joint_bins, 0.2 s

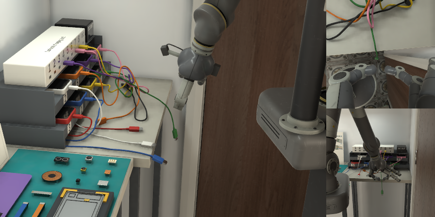R joints -56 15 -11 138 -1 10 65, 378 311 864, 26 20 -94, 90 -40 16, 18, tips 0 -22 157, 30 124 157, 0 20 160, -30 124 157. Torso joints 708. Base. Camera -944 607 1415, 90 -17 -39, -17 -99 4

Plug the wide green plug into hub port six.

141 136 140 145 148 70 145 32 128 128 128 128 128 128 128 128 128 128 128 128 128 128 128 128
